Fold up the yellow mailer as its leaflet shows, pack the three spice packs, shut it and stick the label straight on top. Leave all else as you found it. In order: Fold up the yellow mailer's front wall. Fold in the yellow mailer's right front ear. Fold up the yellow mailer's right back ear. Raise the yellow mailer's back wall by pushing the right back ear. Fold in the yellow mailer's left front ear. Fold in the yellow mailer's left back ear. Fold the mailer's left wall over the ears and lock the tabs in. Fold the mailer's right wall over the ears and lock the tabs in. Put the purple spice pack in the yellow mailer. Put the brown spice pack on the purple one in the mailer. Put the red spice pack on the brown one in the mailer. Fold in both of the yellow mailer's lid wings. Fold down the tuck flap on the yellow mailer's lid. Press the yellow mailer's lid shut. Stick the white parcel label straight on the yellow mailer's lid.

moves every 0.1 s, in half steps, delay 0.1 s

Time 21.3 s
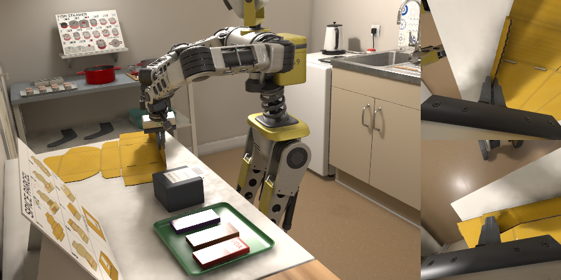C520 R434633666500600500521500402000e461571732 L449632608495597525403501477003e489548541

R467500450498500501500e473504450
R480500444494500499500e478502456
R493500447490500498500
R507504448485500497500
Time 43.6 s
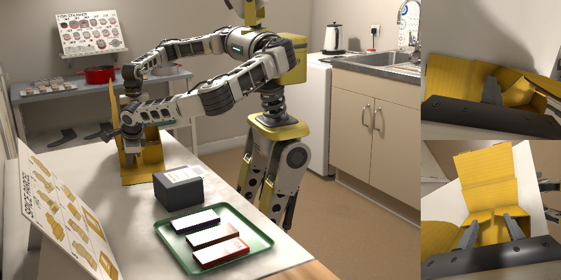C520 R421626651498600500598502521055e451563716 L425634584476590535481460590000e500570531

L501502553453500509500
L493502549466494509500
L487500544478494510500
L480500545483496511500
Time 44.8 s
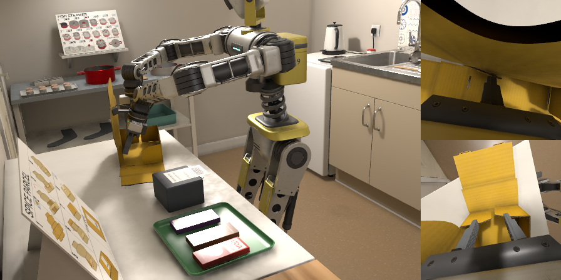C520 R421626651498600499598502521055e451563716 L416634605459591492482500598000e482562556

L544504475511502491500
L546504458518504488500
L535502448521504485500
L520502445524504486500
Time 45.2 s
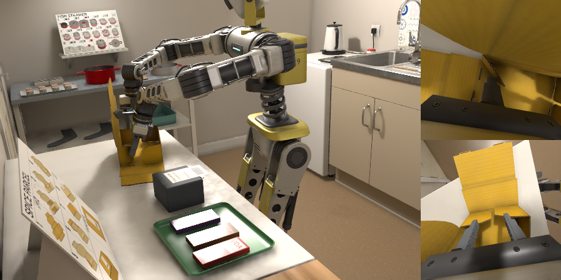C520 R421626651498600499598502521055e451563716 L424634598465594502484492598000e486562547

L508504452524504486500
hold
L497502500499500498500
L496502508493500501500
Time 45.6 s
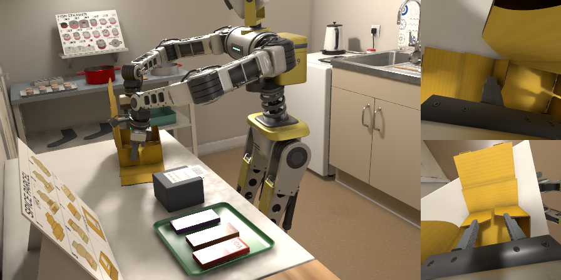C520 R421626651498600500598502521055e451563716 L426634591472595514485481597000e493563536

L497502500499500498500
L496502480517500496500
L497500458535500492500
R498526507 L508490430542492479500
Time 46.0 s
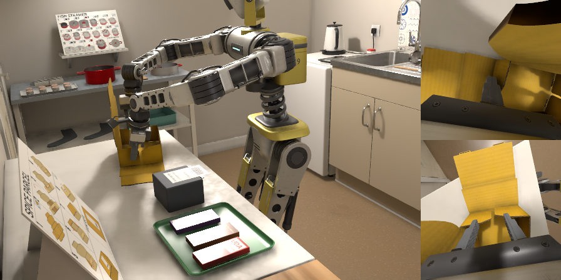C520 R421626651498600499598502521055e451563716 L426634589474594520484475596000e494563536

R498526510 L518478411542482466500
R497526513 L517480404542476463500
R497526513 L511490402542472469500
R497526513 L499504400540470476500
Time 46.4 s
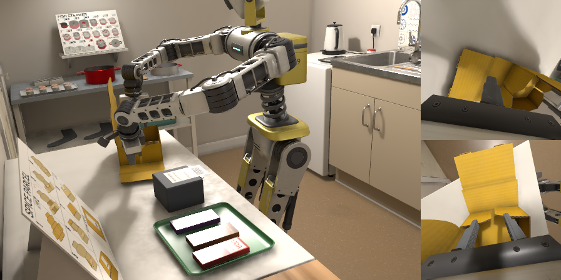C520 R421626651498600499598502521055e451563717 L429630570489588547463453580000e503567527

L490518405535470482500
R498526510 L490540436522480490500
L493552469512490496500
L495538491
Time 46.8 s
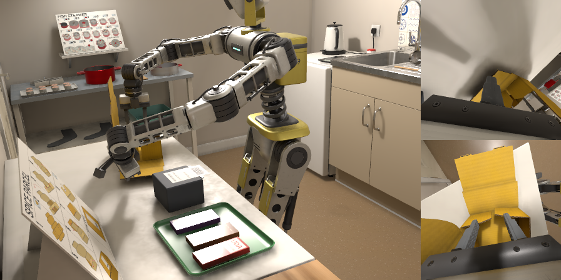C520 R421626652498600499598502521055e452563718 L428635553489577563445442561000e503573529

hold
hold
hold
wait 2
L494504499
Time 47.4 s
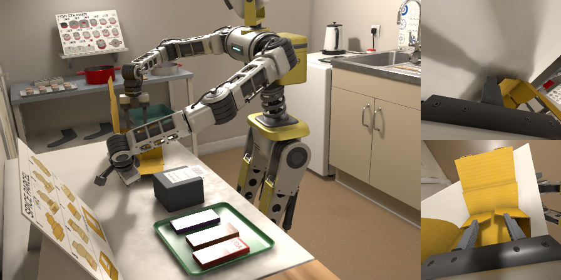C520 R421626653498600499598502521055e452563718 L428638552488576563445442560000e502576531

hold
hold
hold
L493510501
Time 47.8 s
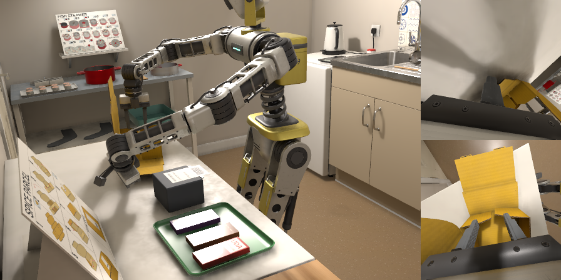C520 R421626653498600499598502521055e452563718 L428638552488577563445442560000e501576532

L490516503499502498500
L489512519
R500524503 L490504529
R500524497 L493494526
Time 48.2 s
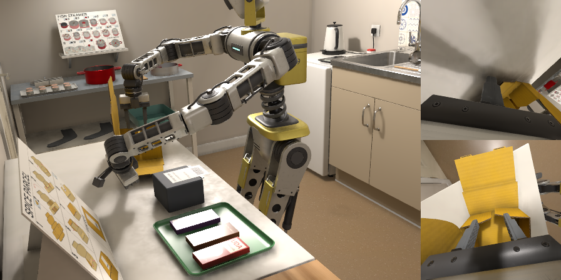C520 R421626653498600499598502521055e452563718 L426640555489577563445443561000e499577534

R501524492 L494478525501504502500
R501526492 L493454536500514510500
R502526490 L495434542497522518500e513464472
L505422557492530522500e519456467
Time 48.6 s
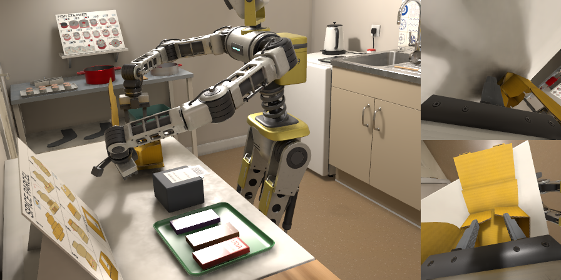C520 R421626651498600500598502521055e451563716 L426633560489577563452441564000e501575532

R502526496 L517424571486532521515
L522438578475534520500
L522454578466534515535
L519472575460522504500
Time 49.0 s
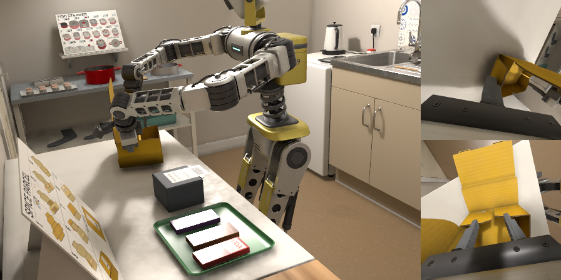C520 R421626650498600500598502521055e451563715 L430618575491584554479446581000e504565526

L515486570458508495540
L504500566457502491536
L494512559456500490530
L489524547460500491500
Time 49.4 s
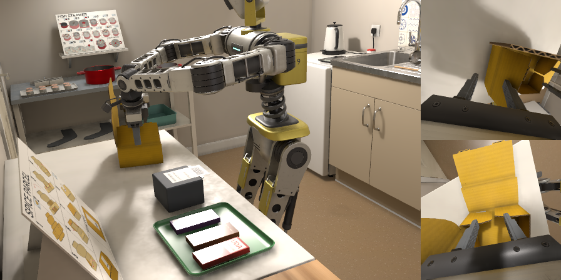C520 R421626650498600500598502521055e451563715 L433615589496597525484475595068e495555533

L490530536467500494506
L492534522475500494500
L494538512483500495497
L495540509
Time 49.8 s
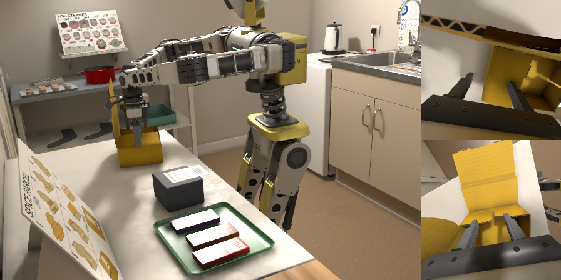C520 R421626650498600499598502521055e451563715 L432621596500600501483499599075e485553547

L495540509498500501483
L489538509497500515500
L481538505494500531487
L474540500493500542500
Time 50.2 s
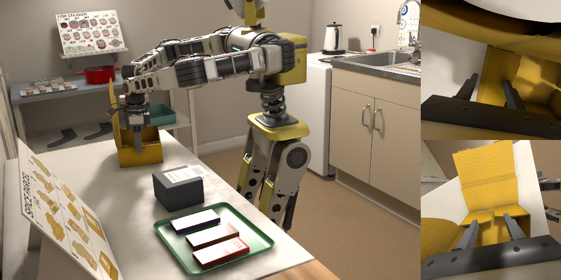C520 R421626650498600499598502521055e451563715 L430629598492600498483500599045e484556550

L472540494491500549495
L472538494489500550500
L476532496491502546497
L480524498495502532500
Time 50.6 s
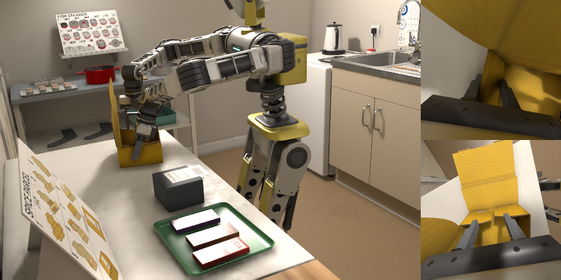C520 R421626650498600499598502521055e451563715 L425635597458590491483501598038e485558547

L487516500498500520500
L493508498499500508497
L497504493501500502490
L498500491500500500490
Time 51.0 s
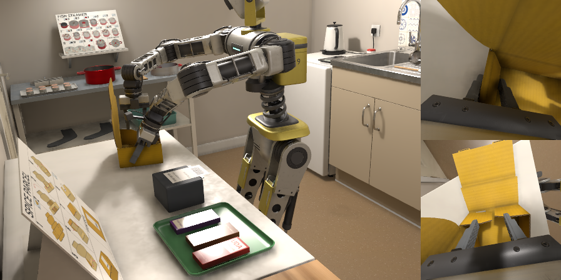C520 R421626650498600499598502521055e451563715 L424638596446584490483500599030e486560546

L498498491499500498490
L500498490499500498490
L500498490496500498490
L499500493496500498490
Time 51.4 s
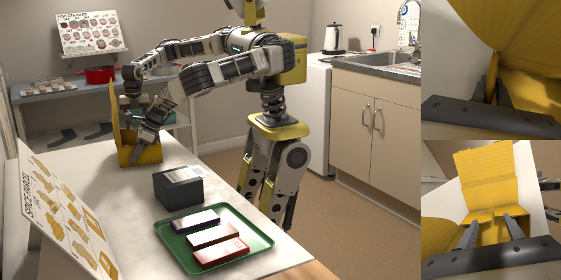C520 R421626650498600499598502521055e451563715 L424637594446584492483498599019e488560544

L497500497496500498491
L497500500497500500493
L497500503500500500495
L497500503500500500495
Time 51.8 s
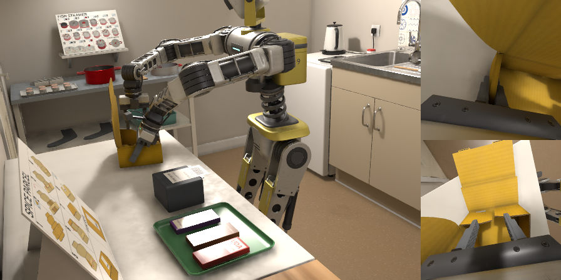C520 R421626650498600500598502521055e451563715 L424637593447584491483500599009e488559544

hold
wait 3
L497504503500500500509
L497508503
L497512503
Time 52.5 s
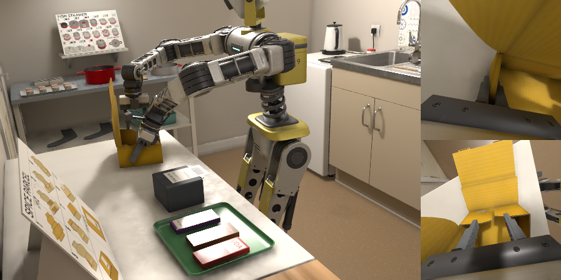C520 R421626650498600499598502521055e451563715 L424637593447584490483500599009e488559544

L497518503
L498522504
L498526504
L498526504
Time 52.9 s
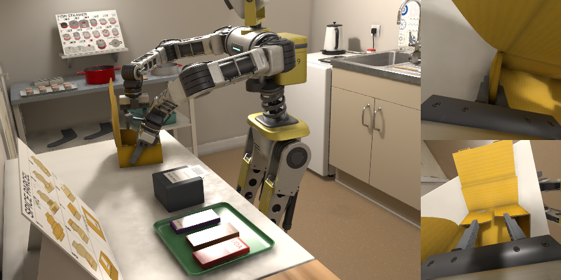C520 R421626650498600499598502521055e451563715 L424638593446584490483501598010e488560544

L500530503
L500534503502502499509
L498536504
L497538503
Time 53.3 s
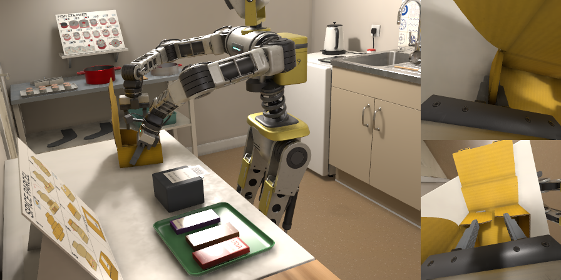C520 R421626650498600499598502521055e451563715 L424639593447584490483500599010e487561544

L497540503
hold
L497540503500502503514
hold
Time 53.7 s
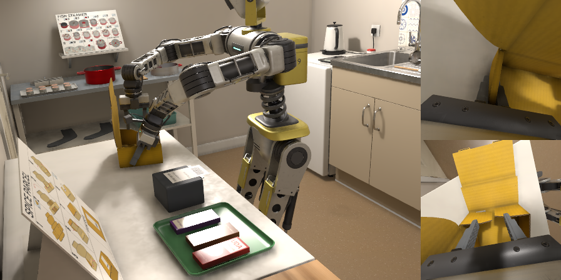C520 R421626650498600499598502521055e451563715 L424640594448585491483500599023e487561545

hold
hold
L496536498497498505500
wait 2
L496520498e495504509
